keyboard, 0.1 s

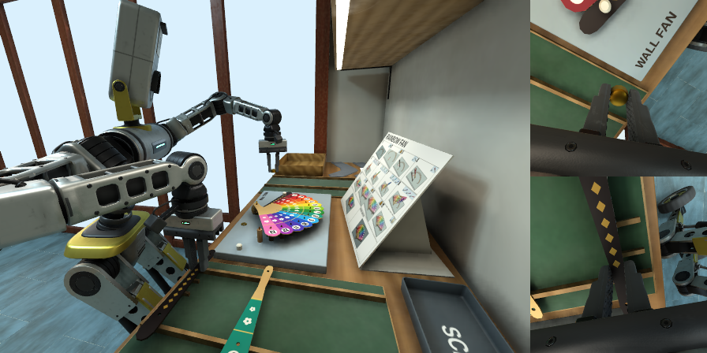R -154 314 449, 0 100 0, -96 0 26, 15. L 24 248 980, 0 100 0, -100 0 -1, 20. Base. Camera 1186, -1 27 96, 100 4 0

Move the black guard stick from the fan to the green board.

R> a1 f5 x15 L> x19
